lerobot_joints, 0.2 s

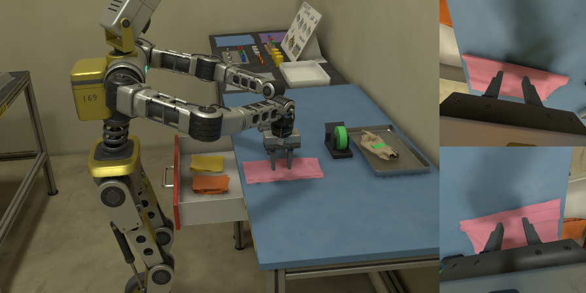R joints 80 41 -89 78 87 -81 -52, 521 -230 930, -1 7 -100, -100 2 1, 40. L joints 78 -14 -83 36 84 -77 -42, 523 -126 931, -1 -22 -97, 100 -2 -1, 41. Torso joints 463. Base. Camera 239 -1640 1713, 6 90 -44, 99 -9 -6
{"right_j1.pos": 79.7, "right_j2.pos": 41.2, "right_j3.pos": -88.6, "right_j4.pos": 78.4, "right_j5.pos": 87.2, "right_j6.pos": -80.9, "right_j7.pos": -51.9, "right_grip.pos": 36, "left_j1.pos": 77.6, "left_j2.pos": -14.4, "left_j3.pos": -82.7, "left_j4.pos": 36.1, "left_j5.pos": 83.5, "left_j6.pos": -76.9, "left_j7.pos": -42.4, "left_grip.pos": 37, "t1.pos": 462.7, "forward.pos": 0.0, "left.pos": 0.0, "turn_left.pos": 0.0}

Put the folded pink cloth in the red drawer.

{"right_j1.pos": 78.8, "right_j2.pos": 39.6, "right_j3.pos": -88.6, "right_j4.pos": 74.7, "right_j5.pos": 86.7, "right_j6.pos": -79.8, "right_j7.pos": -53.9, "right_grip.pos": 36, "left_j1.pos": 77.2, "left_j2.pos": -19.0, "left_j3.pos": -82.0, "left_j4.pos": 26.0, "left_j5.pos": 83.6, "left_j6.pos": -75.3, "left_j7.pos": -48.2, "left_grip.pos": 37, "t1.pos": 462.7, "forward.pos": 0.0, "left.pos": 0.0, "turn_left.pos": 0.0}
